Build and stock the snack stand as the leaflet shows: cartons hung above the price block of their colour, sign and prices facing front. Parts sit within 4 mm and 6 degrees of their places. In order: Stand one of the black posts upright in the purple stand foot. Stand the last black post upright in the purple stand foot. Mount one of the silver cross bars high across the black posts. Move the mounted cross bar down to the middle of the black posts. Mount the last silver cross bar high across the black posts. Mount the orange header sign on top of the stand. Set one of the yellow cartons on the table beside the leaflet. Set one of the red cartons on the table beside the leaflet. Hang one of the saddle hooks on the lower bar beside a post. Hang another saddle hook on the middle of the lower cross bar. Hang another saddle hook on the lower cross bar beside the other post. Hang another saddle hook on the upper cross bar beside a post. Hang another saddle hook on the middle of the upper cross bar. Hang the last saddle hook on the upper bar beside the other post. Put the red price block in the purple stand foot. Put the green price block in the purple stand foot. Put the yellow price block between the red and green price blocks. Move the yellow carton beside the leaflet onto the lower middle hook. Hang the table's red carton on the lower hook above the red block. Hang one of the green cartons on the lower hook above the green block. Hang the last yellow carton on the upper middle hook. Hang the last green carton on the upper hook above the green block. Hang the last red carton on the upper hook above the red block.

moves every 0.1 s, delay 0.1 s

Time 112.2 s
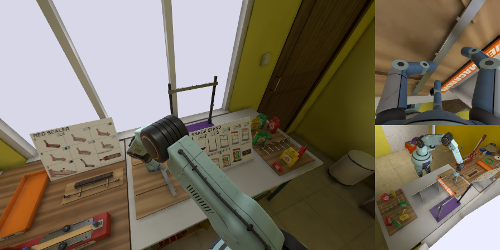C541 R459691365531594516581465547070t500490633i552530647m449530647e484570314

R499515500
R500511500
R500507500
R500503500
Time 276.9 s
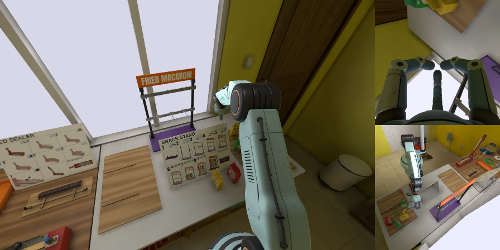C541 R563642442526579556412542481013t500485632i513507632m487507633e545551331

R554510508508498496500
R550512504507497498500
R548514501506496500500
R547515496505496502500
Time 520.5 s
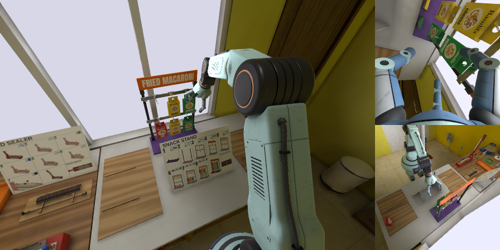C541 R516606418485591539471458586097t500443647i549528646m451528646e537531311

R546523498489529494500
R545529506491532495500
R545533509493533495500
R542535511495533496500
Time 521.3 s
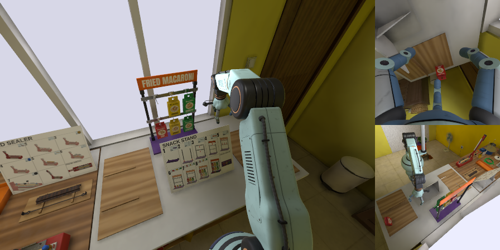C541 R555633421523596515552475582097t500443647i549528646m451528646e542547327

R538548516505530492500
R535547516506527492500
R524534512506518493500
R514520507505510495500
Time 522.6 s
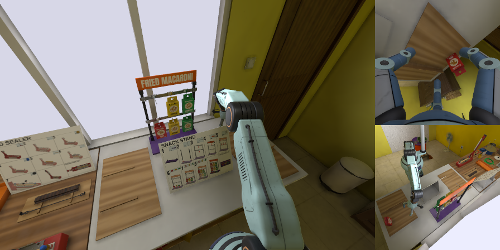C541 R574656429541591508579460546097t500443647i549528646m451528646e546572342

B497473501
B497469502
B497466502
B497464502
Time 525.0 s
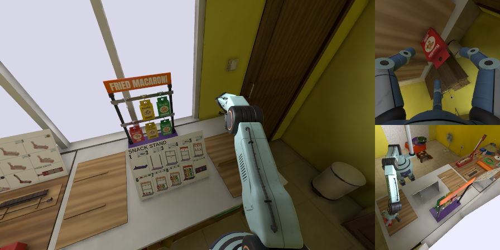C541 R587661426554584501583447519097t500443647i549528646m451528646e548577343

R508525497501506497500
R503521499500502499500
R501512500
hold
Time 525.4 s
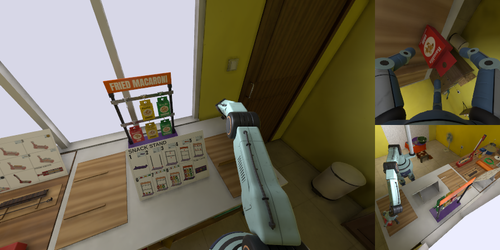C541 R590670424557582498582443511097t500443647i549528646m451528646e550585345

R499501500
hold
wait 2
R500502500
R501505500
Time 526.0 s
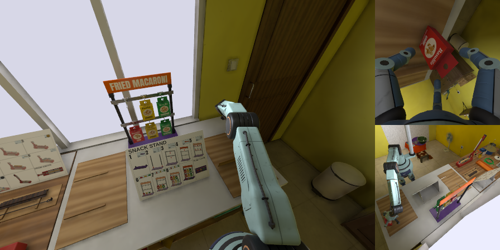C541 R590670424558582498581443511097t500443647i549528646m451528646e549586345

R501511500
R500516500
R500519500
R500517501
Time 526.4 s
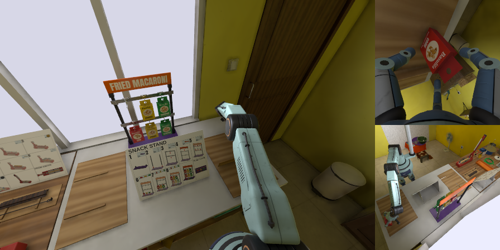C541 R590675424557582498581443511097t500443647i549528646m451528646e550589346

R500513500
R500507500
hold
R500501500
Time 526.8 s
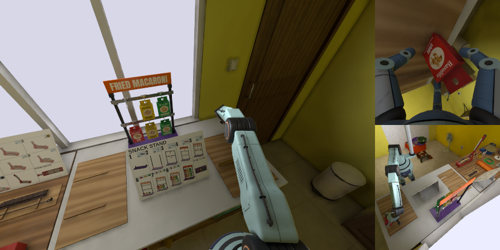C541 R590680425558582498581443511097t500443647i549528646m451528646e550593347

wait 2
Ri491495500m510495500
hold
Ri491495500m509495500
Ri491495500m509495500
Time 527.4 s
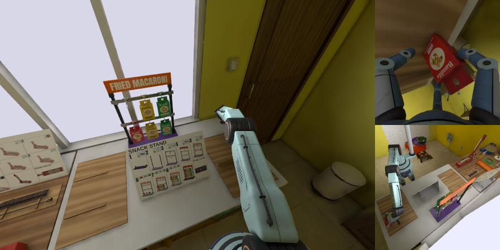C541 R590681425558582498581443511090t500443647i544525646m456525647e550593347

Ri490496499m510495499
Rm510496499
Ri491497499m509497499
Rm509498499
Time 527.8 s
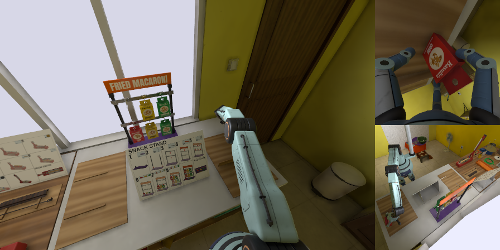C541 R590680425558582498581443511087t500443647i543523646m457523647e550593347

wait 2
R500497500
R500492500
R500481500
R498472500
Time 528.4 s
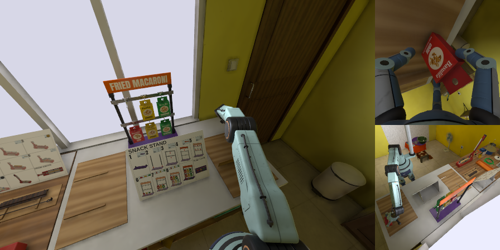C541 R590678424558582498581443511087t500443647i543522646m457523646e550592346

R488464500500499500500
R475463499499497501500
R458467496498494501500
R444474492496492501500
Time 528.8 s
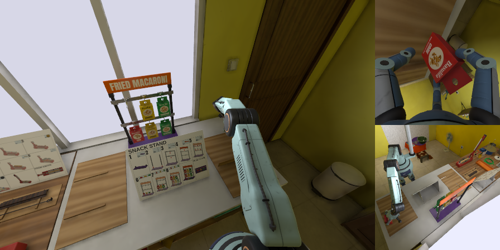C541 R583663424557582500581444514087t500443647i543522646m457523646e547581344

R438479489495490502500
R436480488495488502500
R436481488496486502500
R437482488497485503500
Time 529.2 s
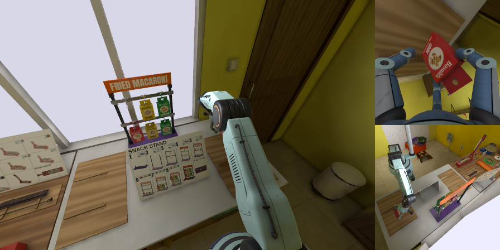C541 R556654420555583504579447531087t500443647i543522646m457523646e534568339

R437481487497484503500
R437480487498483503500
R437481487499482503500
R438481486500481503500
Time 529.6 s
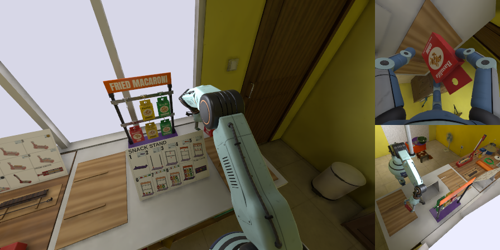C541 R529646415549586515570451551087t500443647i543522646m457523646e523557331

R438480485500480503500
R439479484500479503500
R440479483501478504500
R440479481501477504500
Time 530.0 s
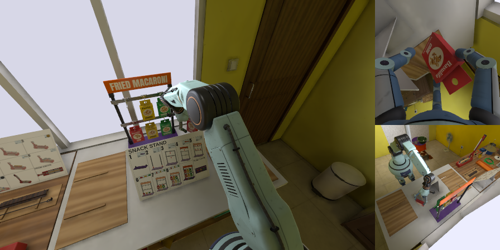C541 R501637408539587529553453571087t500443647i543522646m457523646e514548321

R441480479502477503500
R440480478502477502500
R441480476502476502500
R442481474502475502500
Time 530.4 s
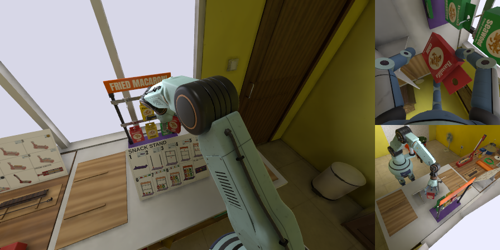C541 R475629400523587543528452583087t500443647i543522646m457523646e508540310

R443481472503475501500
R445483471503476500500
R443485469503475500500
R444486472503475500500
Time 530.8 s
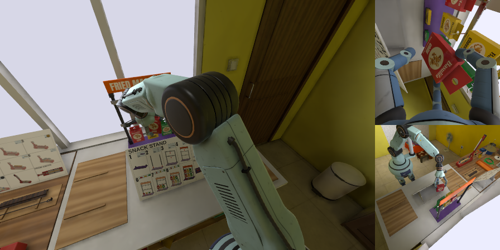C541 R450621388505585552496448586087t500443647i543522646m457523646e505535300

R445488483504478500500
R450490497504483500500
R463495514503490501500
R478498525
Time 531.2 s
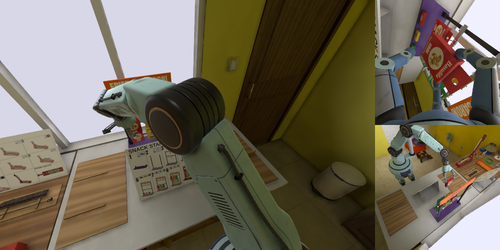C541 R427616383490582556471444578087t500443647i544522646m457523646e499536296

R489499523501499501500
R495499514
R499499506
hold
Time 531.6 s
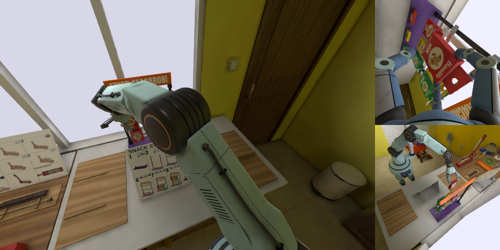C541 R422615391488582556470443577087t500443647i543522646m457523646e494543301

hold
hold
hold
R500501505501500501500
R499502510
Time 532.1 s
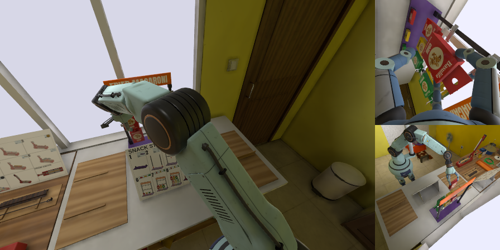C541 R422615391488582556471443577087t500443647i543522646m457523646e494543301

R498502512501501501500
R498501511
R498501509501500500500
R497500508
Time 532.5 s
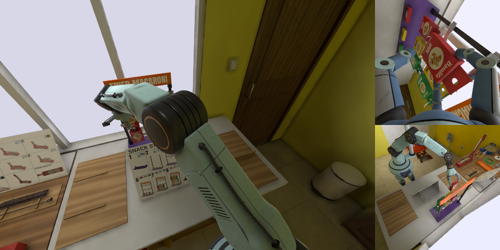C541 R422616395487581557472442576087t500443647i543522646m457523646e493546303

R497501507
R497502508
R497502509
R497503510
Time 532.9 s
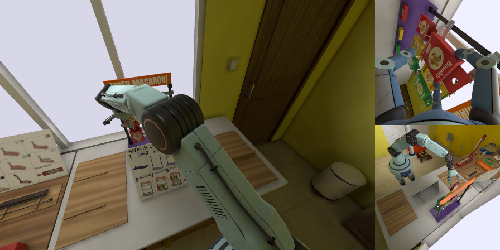C541 R420617399487581558472441576087t500443647i543522646m457523646e492549306

R496502511
R495501513
R494501514
R495501512
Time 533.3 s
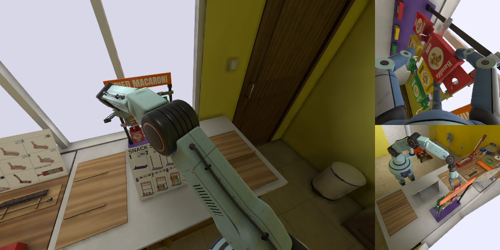C541 R419617404487581558472441576087t500443647i543522646m457523646e489555309

R497502508
R499502504
hold
hold
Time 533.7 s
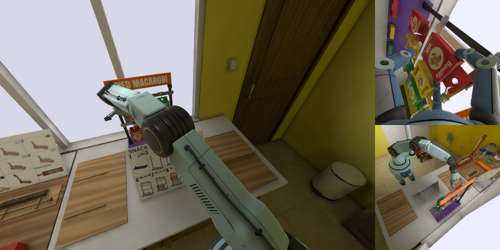C541 R417618407487581558472441576087t500443647i543522646m457523646e488560311

R500500500
hold
Ri493499499m507499499
Ri498500500m502500500
R499500499t500499500i501501500m499501500
Rt500496500i503502500m497502500
R500500499t500497500i503502500m497502500
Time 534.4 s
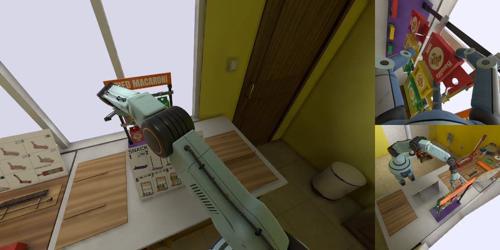C541 R417618407487580558472441576089t500443647i545523646m456523646e488560311

Rt500501500
Rt500502500i504503500m495503500
R500498500t500502500i503503500m496503500
R500495500i502503500m498503500
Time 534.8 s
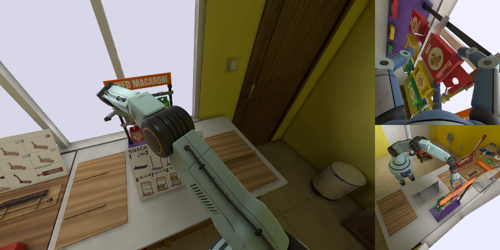C541 R417618407487580558472441576095t500442647i548525646m452526646e488560311

R501489498t500501500
R502484495i500502500
R506481485499499500500i500501500m500501500
R510479474499497499500
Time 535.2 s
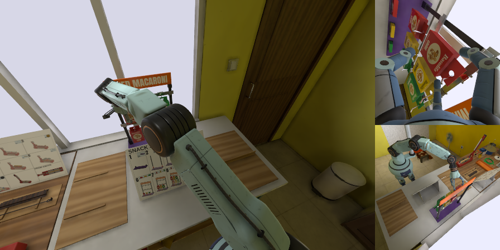C541 R418613405487581558472441576097t500443647i549528646m451528646e488558310

R515472468498492496500
R519467469497486493500
R523465479496483492500
R527468490496482492500
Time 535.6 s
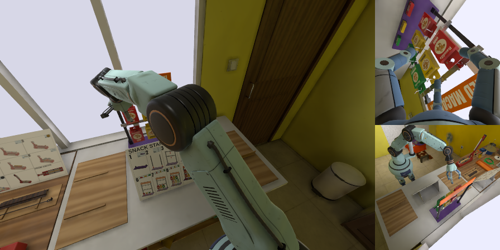C541 R424601393484583554457445571097t500443647i549528646m451528646e497541302

R531474498496482492500
R534479502496482493500
R538483504496483494500
R542487505495483495500
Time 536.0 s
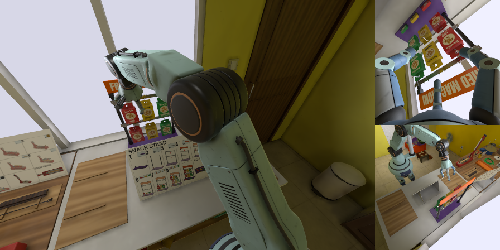C541 R438590391480587544433454559097t500443647i549528646m451528646e507532299

R545493506495484496500
R548497507495485496500
R551501506494485497500
R552504504494485498500
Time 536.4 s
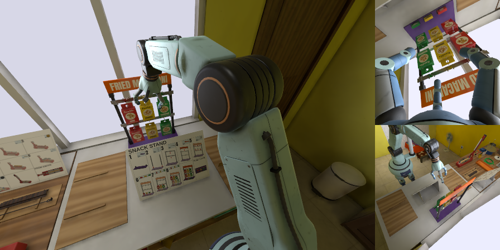C541 R458587394475591533419462544097t500443647i549528646m451528646e518528299

R555509503494485500500
R556512501494485501500
R557515498495486502500
R556518496496487503500
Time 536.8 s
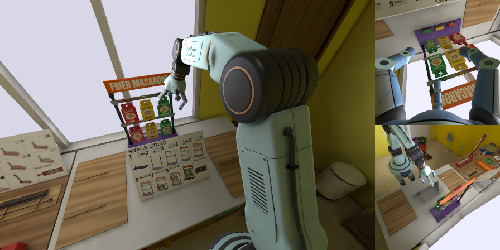C541 R482592394468593519411464528097t500443647i549528646m451528646e528525300

R555521493496487504500
R551522492496487505500
R536518493497491504500
R520511495499495502500
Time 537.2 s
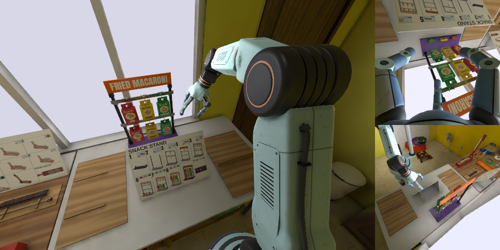C541 R504600391459591507410459514097t500443647i549528646m451528646e538524301

R508505497
hold
hold
hold
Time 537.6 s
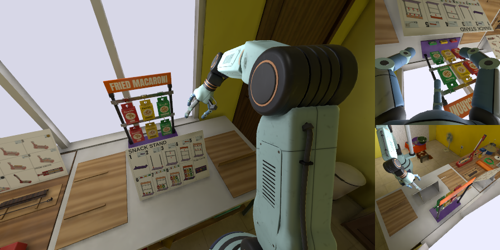C541 R507602389458591506410458511097t500443647i549528646m451528646e541524302

hold
hold
hold
hold
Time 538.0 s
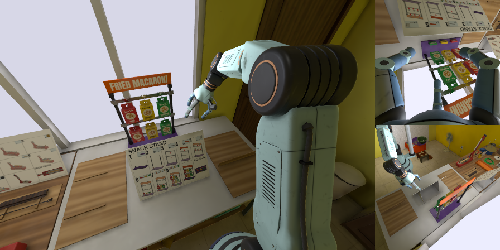C541 R507602389458591506410458511097t500443647i549528646m451528646e540524302

hold
hold
hold
hold
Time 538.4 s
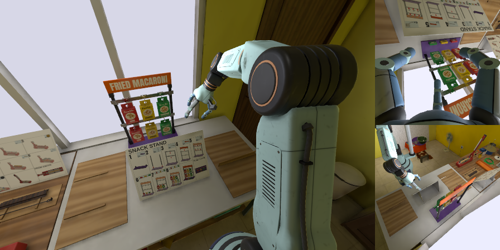C541 R507602389458591506410458511097t500443647i549528646m451528646e540524302

done
